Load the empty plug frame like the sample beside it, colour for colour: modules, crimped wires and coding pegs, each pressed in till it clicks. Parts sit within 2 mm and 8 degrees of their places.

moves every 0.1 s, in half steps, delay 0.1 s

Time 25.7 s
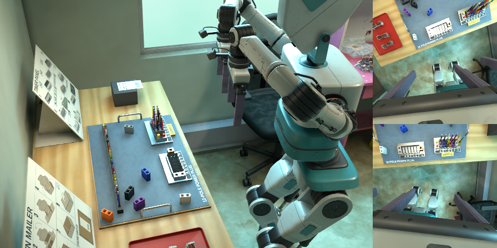C535 R537688585500600500494500600128e555634657 L542682525500600500494500600128e573627458

hold
B500500503
B502500510
B503500519
B505500529
R500500498 L500500498 B506500539
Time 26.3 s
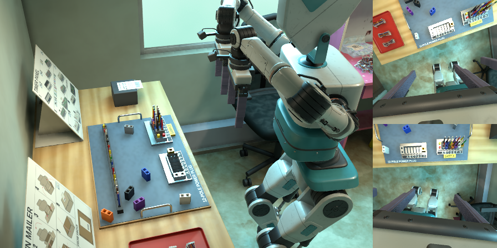C535 R535688581500600500490500600128e551634655 L543682521500600500490500600128e576627456

B508500548
B509501555
B510501561
B511501567
R500500498 B512501573
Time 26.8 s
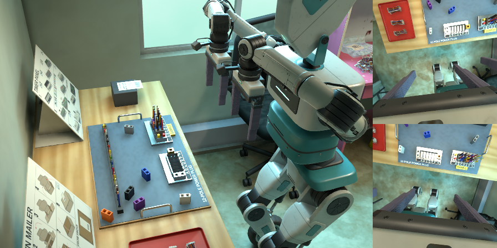C535 R529688561500600500470500595128e531634638 L548682504500600500470500595128e593627447

B512501576
L502500498 B512501578
B513501580
B513500580
B513500578
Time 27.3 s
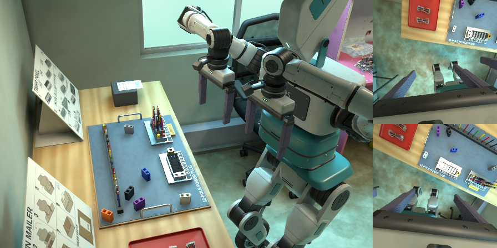C535 R527688530500600500444500583128e507633605 L562681482500600500443500582128e621627441

B512501576
L500500500 B512501572
B511501567
B510501562
B508501555
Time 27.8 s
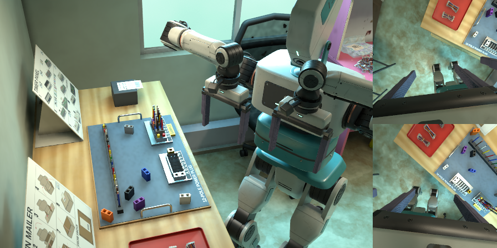C535 R533688503500600500423500564128e493633568 L580682466500600500423500564128e648627442

B507500547
B506500538
R498500502 L498500502 B505500529
B503500519
B502500510
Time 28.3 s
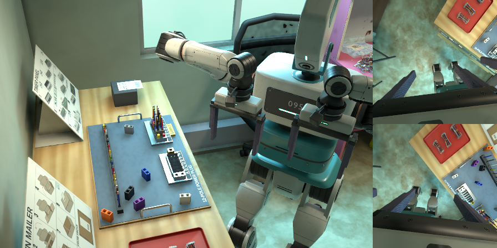C535 R539688488500600500414500551128e490634543 L592682459500600500414500551128e665627448

R498500502 L498500502
L498500500
hold
hold
R498502500500500500460
R482508498500504500460
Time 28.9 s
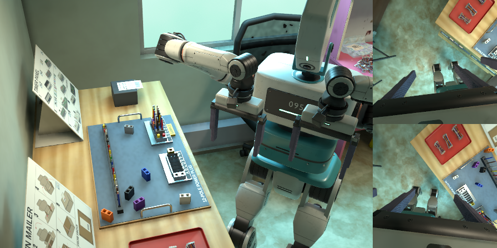C535 R539688488500600500414500551128e490634543 L592682459500600500414500551128e665627448

R460516493500510500460
R427530489500520500460
R399542484500532500460
R385548483500542500460e470536537
R381550482500548500475e476530535
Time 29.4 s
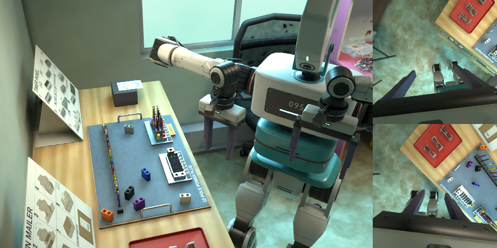C535 R525694486500600500422500563055e484640548 L592682459500600500414500551128e666627448

R379550484500554502500
R379550484500558502500
R379550482500560502500
R379552482500562502500
R379550482500562502500
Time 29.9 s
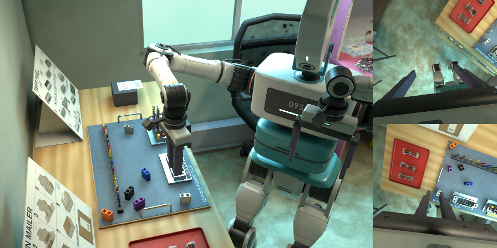C535 R492708481501600500464500593030e478649554 L592682459500600500414500551128e666627448

R378550480500560502500
R378550480498558502500e501518472
R380550480498554504500
R387546481500548504500
R395546482500540502500
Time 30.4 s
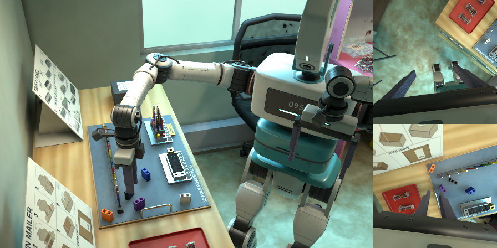C535 R455723476501600501523499597030e479657545 L592682459500600500414500551128e666627448

R421558485498532502500
R451574488498524502500
R477572491500516504500
R493558493
R500532496498500502500
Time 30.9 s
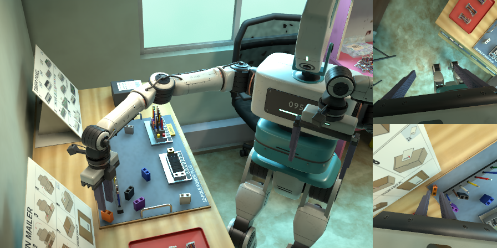C535 R440739473501600501545499589030e481667535 L592682459500600500414500551128e666627448

R502512496
hold
R500500498
hold
hold
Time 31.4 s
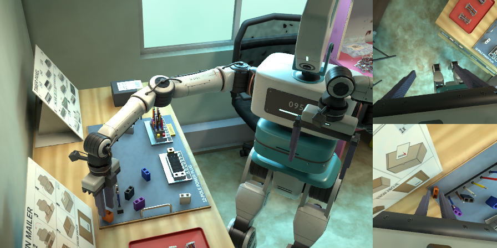C535 R440744473500600500545500589030e481668535 L592682459500600500414500551128e666627448

R500506502502502500500
R500512504
R502516504
R500518502
R500514500
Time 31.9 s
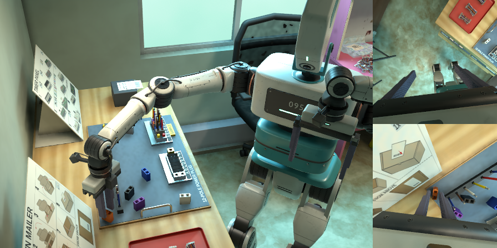C535 R440746473500600501546500589030e481669535 L592682459500600500414500551128e666627448

R500508498500500500471
R500504498
R500502500
hold
hold
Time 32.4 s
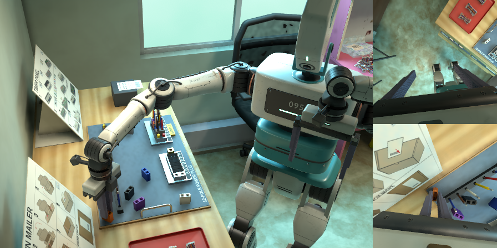C535 R440748473500600501546500589015e481671535 L592682459500600500414500551128e666627448

hold
R500498500
R500482500
R500458500
R502422502
R505398507500502498500
R519404524500514498500
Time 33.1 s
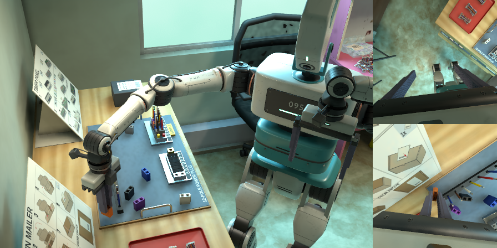C535 R440739473500600501546500589015e481666536 L592682459500600500414500551128e666627448

R535428544500530500500
R551466564500552500500e474464602
R562498576500570498500
R566514576500582496500
R562514574500588496500
